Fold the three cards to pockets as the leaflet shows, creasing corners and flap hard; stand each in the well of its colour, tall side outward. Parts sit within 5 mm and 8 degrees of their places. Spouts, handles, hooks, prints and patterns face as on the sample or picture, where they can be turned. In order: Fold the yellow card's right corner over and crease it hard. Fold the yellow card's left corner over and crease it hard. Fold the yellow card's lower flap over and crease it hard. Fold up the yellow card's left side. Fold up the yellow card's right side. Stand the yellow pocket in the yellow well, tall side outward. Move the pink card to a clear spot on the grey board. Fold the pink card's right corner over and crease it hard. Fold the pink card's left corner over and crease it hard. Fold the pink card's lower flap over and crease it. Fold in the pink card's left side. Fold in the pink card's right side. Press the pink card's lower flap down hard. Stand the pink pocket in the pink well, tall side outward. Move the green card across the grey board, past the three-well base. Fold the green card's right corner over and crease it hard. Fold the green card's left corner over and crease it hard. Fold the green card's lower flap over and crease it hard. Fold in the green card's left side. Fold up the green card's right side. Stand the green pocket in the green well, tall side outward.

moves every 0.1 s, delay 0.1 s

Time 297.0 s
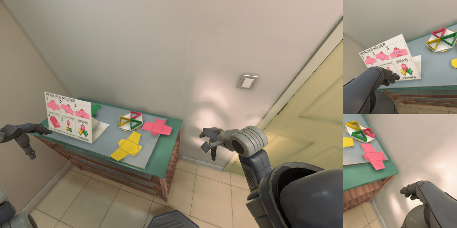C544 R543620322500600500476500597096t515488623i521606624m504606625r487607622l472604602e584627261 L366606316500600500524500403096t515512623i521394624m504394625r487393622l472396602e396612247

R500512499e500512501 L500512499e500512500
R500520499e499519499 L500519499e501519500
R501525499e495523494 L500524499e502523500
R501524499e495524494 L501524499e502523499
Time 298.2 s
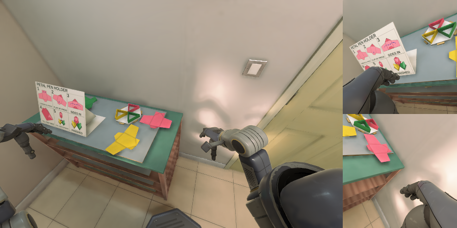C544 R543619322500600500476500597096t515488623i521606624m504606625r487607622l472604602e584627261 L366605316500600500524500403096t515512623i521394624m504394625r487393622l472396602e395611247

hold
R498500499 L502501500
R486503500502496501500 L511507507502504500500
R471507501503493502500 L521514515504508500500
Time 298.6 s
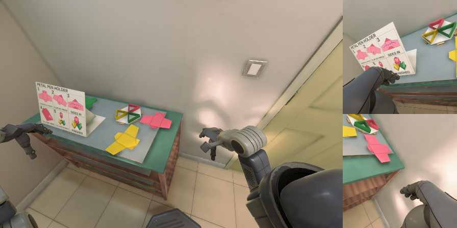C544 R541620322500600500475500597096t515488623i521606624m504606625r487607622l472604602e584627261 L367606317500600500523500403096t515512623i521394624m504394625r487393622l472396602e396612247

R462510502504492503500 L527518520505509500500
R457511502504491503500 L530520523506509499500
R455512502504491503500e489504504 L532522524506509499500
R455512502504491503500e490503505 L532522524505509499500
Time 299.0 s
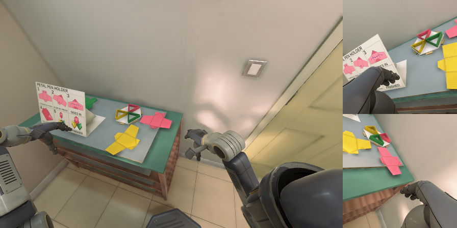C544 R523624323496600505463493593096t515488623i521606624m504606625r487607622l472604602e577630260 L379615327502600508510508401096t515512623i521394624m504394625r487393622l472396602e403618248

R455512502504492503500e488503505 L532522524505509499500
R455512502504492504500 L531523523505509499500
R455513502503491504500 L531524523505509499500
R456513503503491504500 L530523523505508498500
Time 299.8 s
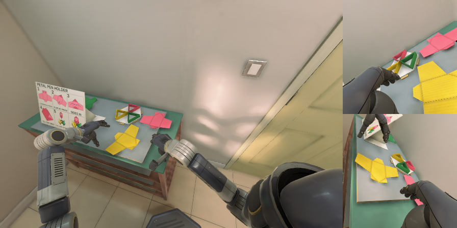C544 R482636326484598513441480578096t515488623i521606624m504606625r487607622l472604602e567632268 L406636349510597521483522404096t515512623i521394624m504394625r487393622l472396602e417626249

R457516504503492505500 L528529521505509497500
R458517504503491505500 L525529519505509497500
R459519504502491505500 L518526513505508497500
R462521504502492505500e491493522 L510521507504508498500
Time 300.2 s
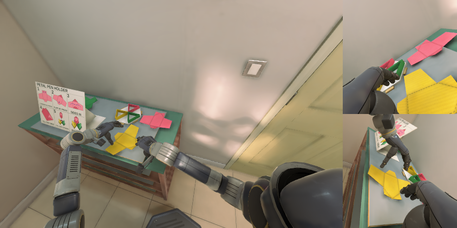C544 R462644327477596514432474569096t515488623i521606624m504606625r487607622l472604602e563631278 L418649358517595525471529409096t515512623i521394624m504394625r487393622l472396602e420627251

R472521503503492505500e495495514 L504512502503505499500
R483519502502493505500
R493510501501496503500
R499502501
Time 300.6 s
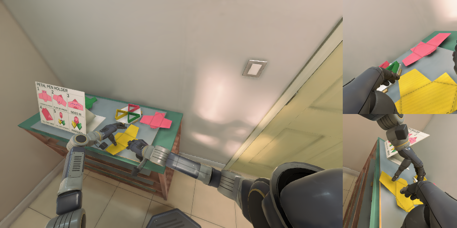C544 R451653328469594513427468560096t515488623i521606624m504606625r487607622l472604602e561629284 L420654360520594528466533412096t515512623i521394624m504394625r487393622l472396602e421627251

R501500501500500501500
hold
hold
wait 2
R502499499 L502499499
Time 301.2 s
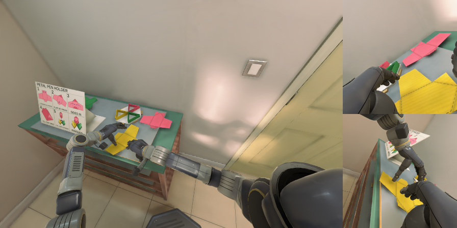C544 R451653328468594513427467560096t515488623i521606624m504606625r487607622l472604602e561628285 L420654360520594527466533412096t515512623i521394624m504394625r487393622l472396602e421627251

R502498499
hold
L501499499
hold
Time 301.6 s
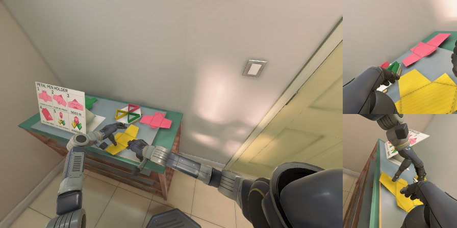C544 R451653328468594513427467560096t515488623i521606624m504606625r487607622l472604602e561628284 L420654360520594527466533412096t515512623i521394624m504394625r487393622l472396602e421627251

hold
Lt505497501i500497499m500499500
Lt534476501i501487494m500492499r500497499
Lt557446489i503478488m500478495r499488496l498496497
Lt554420469i505468477m500465486r497475488l494493495
Lt517411453i505474479m500468484r496472484l491487489
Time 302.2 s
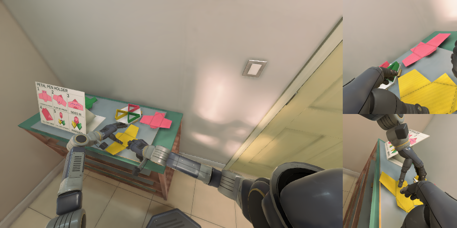C544 R451653328468594513427467560096t515488623i521606624m504606625r487607622l472604602e561628284 L420654360520594527466533412085t561479621i523379617m504379623r487385619l471395602e421627251

Lt486432461i503484485m500479486r497480486l490484486
Li501495494m501490491r498489491l493489489
Lt488490496i499502502m500497496r499496496
Lt495505505i493522517m500519512r500507506l499499499
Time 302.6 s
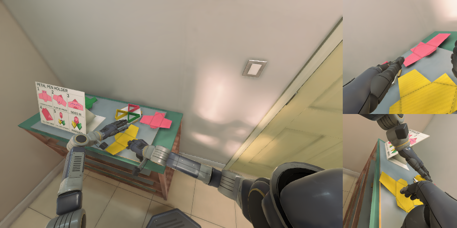C544 R451653328468594513427467560096t515488623i521606624m504606625r487607622l472604602e561628284 L420654360520594527466533412029t561399576i526360602m504351606r483360603l461382591e421627251

Lt494520512i490554526m499567517r502546519l502520511
Lt484533511i493577520m501598486r505587500l510560508
Lt472543502i498567506m502582459r506587462l516576480
Lt471538494i500540497m502540456r505553446l512555460
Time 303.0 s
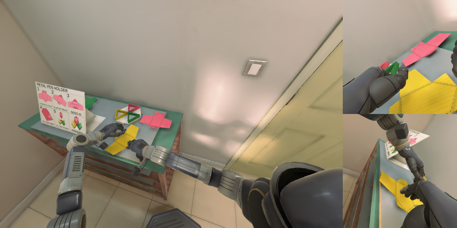C544 R451653328468594513427467560096t515488623i521606624m504606625r487607622l472604602e561628284 L420654360520594527466533412000t548422588i517424629m504436612r486428617l468423605e421627251

Li501515497m501509478r502515461l509521461
Lt488513497i500506498m501502493
Lt494504497i500503499m500500495l501500493
Rt505503501i500503499 Lt497502498m500500496
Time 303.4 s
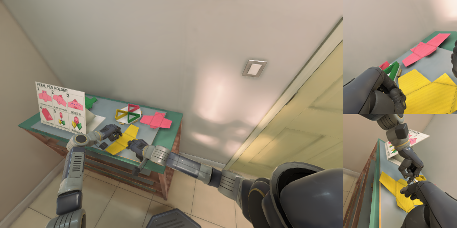C544 R451653328468594513427467560096t515488623i521606624m504606625r487607622l472604602e561628284 L420654360520594527466533412000t523454582i517451625m506457578r490459567l477461561e421627251

Rt534524502i501513494m500508499r500503499 Lt499501498i500501500r500500499
Rt557554489i503522488m500522495r499512496l498504497
Rt554580469i505532477m500535486r497525488l494507495 Li500501500
Rt517589453i505526479m500532484r496528483l491513489
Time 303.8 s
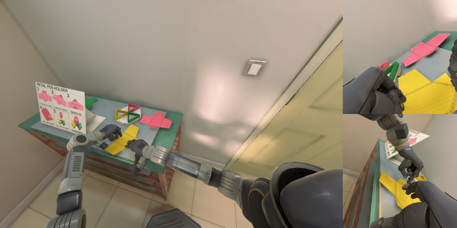C544 R451653328468594513427467560085t561521621i523621617m504621623r487614619l471605602e561628284 L420654360520594527466533412000t521456580i517452625m506457575r490459566l478461559e421627251

Rt486568461i503516485m501521486l490516486
Ri501505494m501511491r498510492l493511489
Rt488510496i499498502m500503496
Rt495495505i493478517m499480512r500492506l499501499
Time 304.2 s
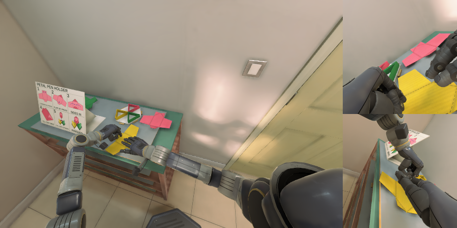C544 R451653328468594513427467560029t561601576i526640602m505649606r483639603l461618591e561628284 L420654360520594527466533412000t521456580i517452624m506457575r490460566l478461559e421627251

Rt494480512i490446526m499431517r502455518l502480511
Rt484467511i493423520m501402485r505413499l510440508
Rt472457502i498434505m502419459r506414462l516424480
Rt471462494i500462497m502461457r505447446l512445460
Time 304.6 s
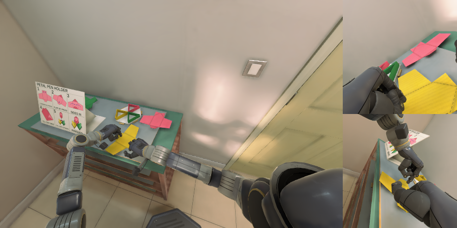C544 R451653328468594513427467560000t548578589i517574629m504563612r486572616l468577605e561628284 L420654360520594527466533412000t521456580i517452624m506457575r490460566l478461559e421627251

Rt479476493i500487497l509479461
Rt490489496i500498499m501498493
Rt494496496m500500495l501500493
Rt498498498r500500499 L501505499
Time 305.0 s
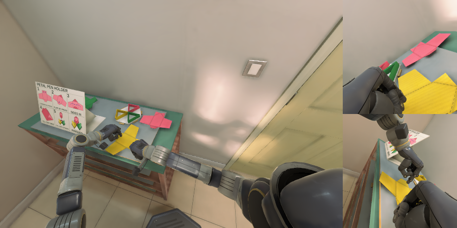C544 R451653328468594513427467560000t524546583i517549625m506543578r490540567l477539561e561629284 L420654360520594527466533412000t521456580i517452624m506457575r490460566l478461559e421627251

Rt498498498i500498500m500500497 L500516500
Ri500497499 L500521500
Rt498499499i500498500 L500518499500500499500
Ri500501500 L505511494
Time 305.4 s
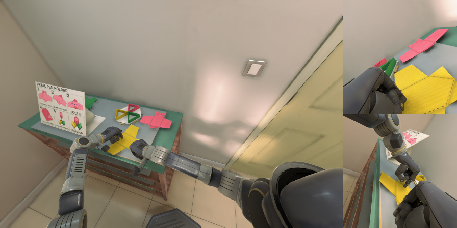C544 R451653328468594513427467560000t522545581i517546624m506543574r490540566l478539559e561628284 L420661360521594527466533412000t521456580i517452624m506457575r490460566l478461559e422627251

Ri500501501 L512504486500500500500
L518502480
Ri500499500 L520502478
Ri500501500 L516502483
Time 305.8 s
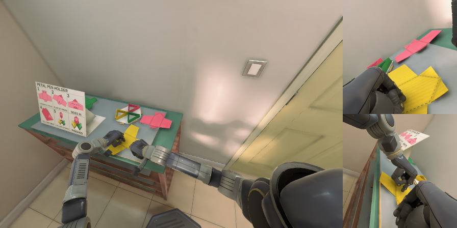C544 R451653328468594513427467560000t521544581i517548624m506543574r490540566l478539559e561628285 L425662354521594528467534412000t521456580i517450625m506457575r490460566l478461559e426630247

Ri500501500 L507504493i501503499
Li501504499
hold
Ri499502501 Li500504499
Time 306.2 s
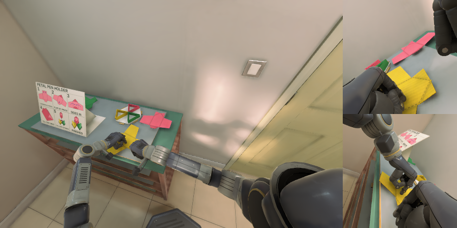C544 R451653328468594513427467560000t521544580i518546624m506543574r490540566l478539559e561628285 L427662352521594528467534412000t521456580i517451625m506457575r490460566l478461559e429632243

hold
hold
R497502503 L501496498498500502500e494498501
R493505507 L500489500496500503500i501504499
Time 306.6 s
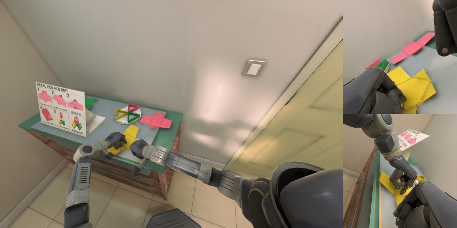C544 R451653329468594513427467560000t521544581i517548624m506543574r490540566l478539559e561628285 L427662352521594527466533412000t521456580i517451625m506457575r490460566l478461559e429632243

R492506509 L494487509496500503500i500501500
R492506509 L487492517497500502500i500499500
R492505509 L485498519497500502500i500498501
R492506508 L486503518497500503500
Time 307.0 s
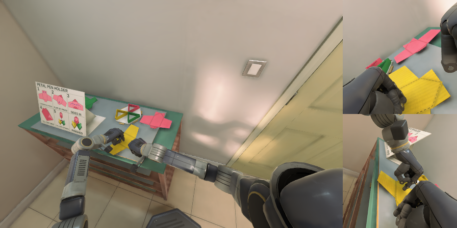C544 R447656333469594513427467560000t521544581i517548625m506543574r490540566l478539559e558627289 L423659356517596522465527410000t521456580i518454624m506457575r490460566l478461559e423629248

R492506508 L492509511
R493506508 L497513503
R496509504 L501509499500500500500
R499511501
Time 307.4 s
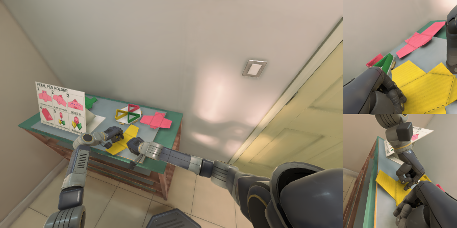C544 R443659336468594513427467560000t521544581i517548625m506543574r490540566l478539559e555625293 L420662361516597520465525410000t521456580i518453624m506457575r490460566l478461559e420626254

R500508503
R499502506 Li499500500
R499498506
R499496504
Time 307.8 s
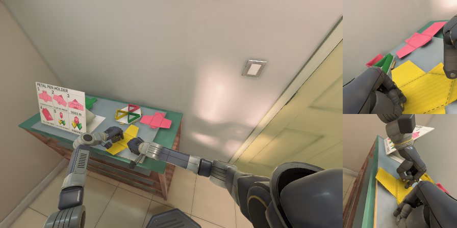C544 R443662339468594513427467560000t521544581i517548625m506543574r490540566l478539559e554625293 L420662361516597520465525410000t521456580i517453624m506457575r490460566l478461559e420626254

R499494503
R499493505 Li499498500
R498494508
R497495511
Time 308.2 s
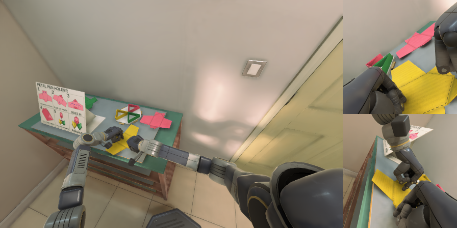C544 R442659341468594513427467559000t521544581i518546624m506543574r490540566l478539559e553623296 L420662361516597520465525410000t521456580i517453624m506457575r490460566l478461559e420626254

R496496513e496490514
R496497513 Li499498501
R497501511i500503501
R498504508 Li499497501
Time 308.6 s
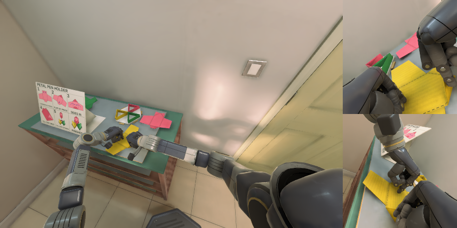C544 R440658346468594513427467560000t521544581i517547624m506543574r490540566l478539559e551620301 L420662361516597520465525410000t521456580i517453624m506457575r490460566l478461559e420626254

R499504504 Li499497501
Ri499502501 Li499497501
hold
hold
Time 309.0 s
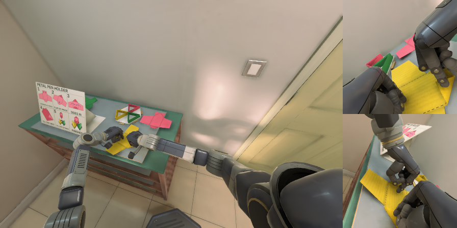C544 R440660348468594513427467560000t521544581i517549625m506543574r490540566l478539559e550619302 L420662361516597520465525410000t521456580i517453624m506457575r490460566l478461559e420626254

Li499497501
hold
R500501500
hold
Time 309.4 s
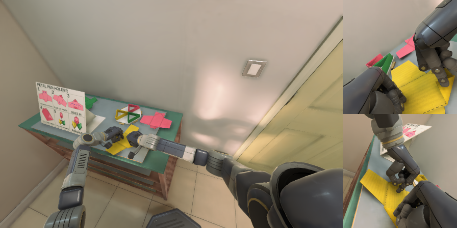C544 R440660348468594513427467560000t521544581i517548625m506543574r490540566l478539559e550619302 L420662361516597520465525410000t521456580i517453624m506457575r490460566l478461559e420626254

hold
Ri500501500
Li499496501
hold
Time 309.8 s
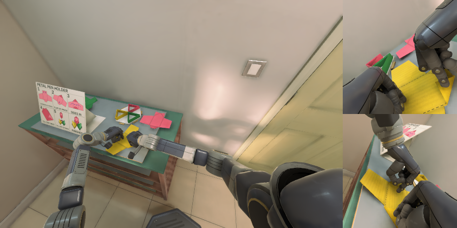C544 R440660348468594513427467560000t521544580i517547624m506543574r490540566l478539559e550619302 L420662361516597520465525410000t521456580i517453624m506457575r490460566l478461559e420626254

hold
hold
R500501497i499504501 Li499495502
R500503495
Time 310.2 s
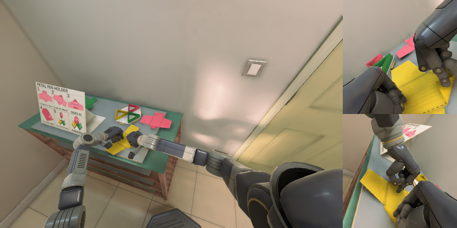C544 R440660348468594513427467560000t521544581i518546624m506543574r490540566l478539559e550619302 L420662361516597520465525410000t521456580i517453624m506457575r490460566l478461559e420626254

R500502495
R501501496i499504501 Li499496501
R501501498i499505502 Li499497501
R501502499
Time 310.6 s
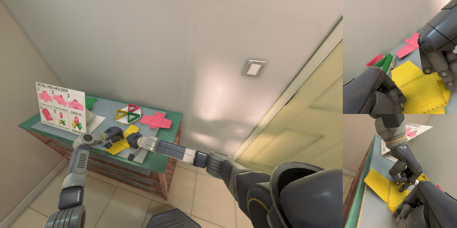C544 R440661346468594513427467560000t521544581i517546624m506543574r490540566l478539559e550620301 L420662361516597520465525410000t521456580i517452624m506457575r490460566l478461559e420626254

R500504500i499505502
R500507500
R500510499 Li499496501
R501513499
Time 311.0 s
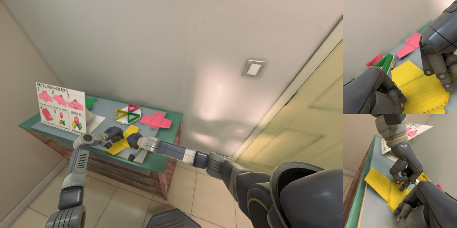C544 R440662346468594514427466559000t521544581i517549625m506543574r490540566l478539559e550620300 L420662361516597520465525410000t521456580i517452625m506457575r490460566l478461559e419626255

R501514499i499502501
Li499495501
R500514499499500498500 Li499495502
Li498494502
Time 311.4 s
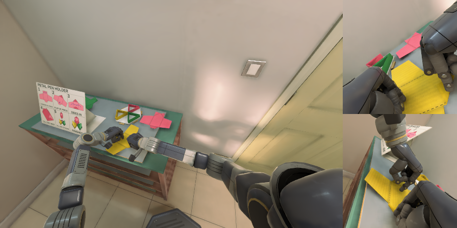C544 R439662347467593514427465559000t521544581i517549625m506543574r490540566l478539559e550621300 L419662362515597520465525410000t521456580i517451625m506457575r490460566l478461559e419626255

Li499498501
Li499495501
Li499499500
hold
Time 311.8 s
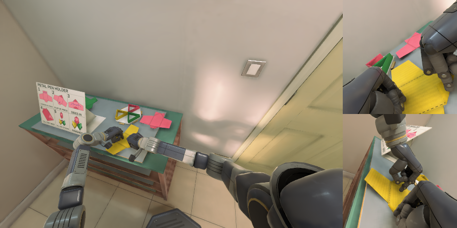C544 R439662347466593514427465559000t521544581i517548625m506543574r490540566l478539559e550621300 L419662361515597520465524410000t521456580i517452625m506457575r490460566l478461559e419626255

Li499497501
Li499496501
hold
Li499497501
Li499496501
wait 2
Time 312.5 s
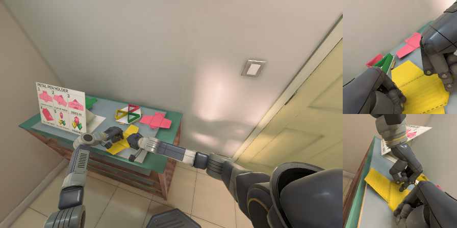C544 R439662347466593514427465559000t521544581i517548625m506543574r490540566l478539559e550621300 L419662362515597520465524410000t521456580i517452624m506457575r490460566l478461559e419626255

hold
Li499495501
hold
hold
Li499494502
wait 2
Li499496501
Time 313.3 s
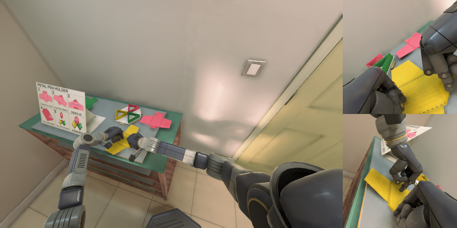C544 R439662347466593514427465559000t521544581i517548625m506543574r490540566l478539559e550621300 L419662362515597520465524410000t521456580i517451625m506457575r490460566l478461559e419626255

hold
R501512499
R501502499 Li499495501
R503491501
R513485511i500501500 Li498493502
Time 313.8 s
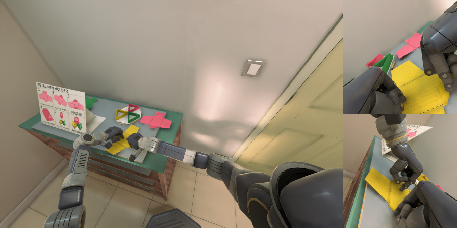C544 R440662346468594514427466559000t521544581i517550625m506543574r490540566l478539559e550621300 L420662361516597520465525410000t521456580i517451625m506457575r490460566l478461559e419626255

R525486521i500499500e521488512 Li498491503
R532496526i500499500e524487512 Li499497501
R530506525e521489509 Li499495501
R518513515 L501506499
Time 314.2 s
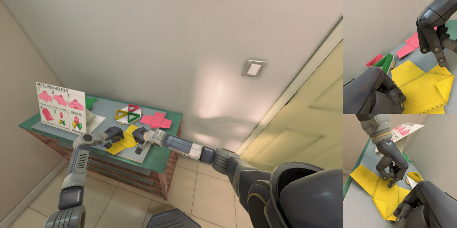C544 R449657354468594514427467559000t521544581i517548625m506543574r490540566l478539559e558617304 L420662361516597520465525410000t521456580i517449625m506457575r490460566l478461559e420626255

R505514504 Li499494501
R497509498 Li499500500
R494502497
R494498498 Li500502500
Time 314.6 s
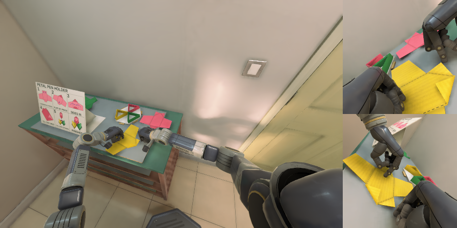C544 R453662358468594513427467559000t521544581i517547624m506543574r490540566l478539559e560616304 L420662361516597520465525410000t521456580i517449625m506457575r490460566l478461559e419626254

R496497498 Li500503499
R496495498 Li500504499
R494494498 Li501505498
R491493497i500503501 Li501505498
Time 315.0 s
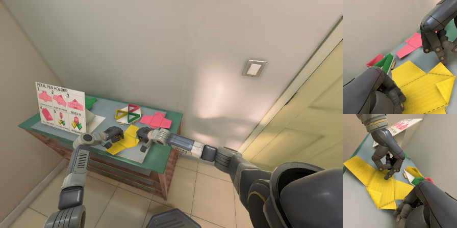C544 R451661357468594513427467559000t521544580i517546624m506543574r490540566l478539559e559616304 L420662361516597520465525410000t521456580i517451625m506457575r490460566l478461559e419626254

R489494496 Li500503499
R487496496i499504501
R486498495 Li500504499
R488502496 Li501506497
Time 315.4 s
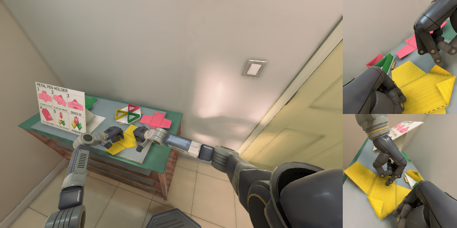C544 R447659355468594513427467559000t521544580i518547624m506543574r490540566l478539559e555616305 L420662361516597520465525410000t521456580i517451625m506457575r490460566l478461559e419626254

R491505496i499504501 Li501508496
R495504498 Li502509496
Ri499505502 Li502510496
Li502510496
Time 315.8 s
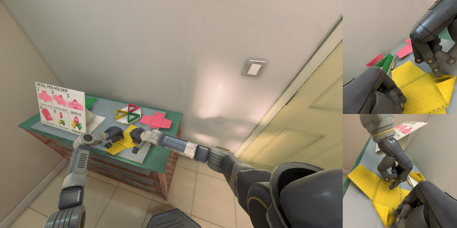C544 R443660354468594513427467559000t521544580i517547624m506543574r490540566l478539559e552616304 L420662361516597520465525410000t521456580i518454623m506457575r490460566l478461559e420626254

R501500499 Li501509496
Li501509496
Ri500502500 Li499505498
Ri500499500 Li500505497
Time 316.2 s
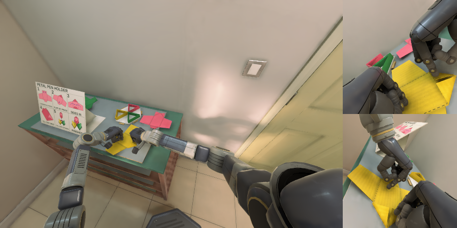C544 R443660354468594513427467559000t521544581i517551625m506543574r490540566l478539559e552617304 L420662361516597520465525410000t521456580i520461621m506457575r490460566l478461559e420626254

Ri500497499 Li500503498
R501500500i500498500
R503502500 Li501503499
R504502500 Li500501500
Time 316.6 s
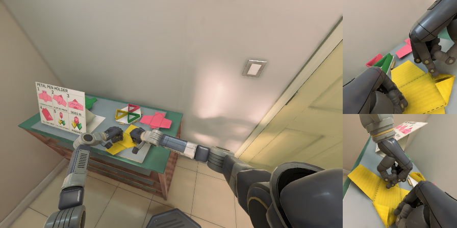C544 R443660354468594513427467559000t521544581i517550625m506543574r490540566l478539559e552617304 L420662361516597520465524410000t521456580i519463619m506457575r490460566l478461559e420626254

R504502500i500499500
R503501501 Li500500499
R502501501i500499500 Li499499500
R502502501
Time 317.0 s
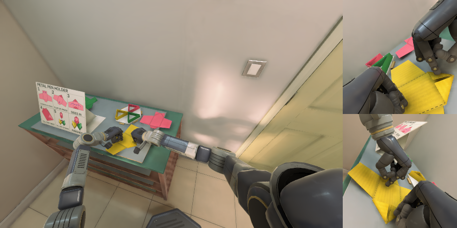C544 R444661355468594513427467559000t521544581i517549625m506543574r490540566l478539559e553617304 L420662361516597520465524410000t521458581i519462620m506457575r490460566l478461559e420626254

R501505500 Li497493503
R500508499
R500511499
R500514498 Li496492503
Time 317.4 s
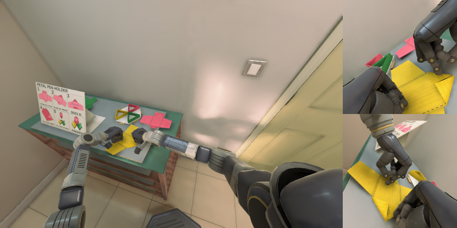C544 R444662355468594514427466559000t521544581i517547624m506543574r490540566l478539559e553617304 L420662361516597520465524410000t521456580i519462620m506457575r490460566l478461559e419626254

hold
Ri500502501 Li496493503
hold
hold
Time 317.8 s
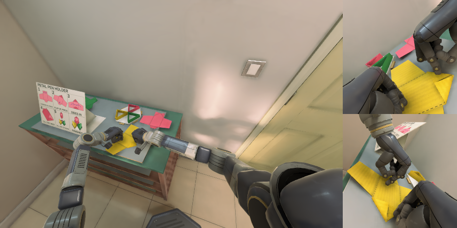C544 R444662356466593514427465559000t521544580i517547624m506543574r490540566l478539559e552617304 L419662361515597520465524410000t521456580i519461621m506457575r490460566l478461559e419626255

Li496492503
R500514498i499502501
Li496491503
hold
Ri499503501 Li496491503
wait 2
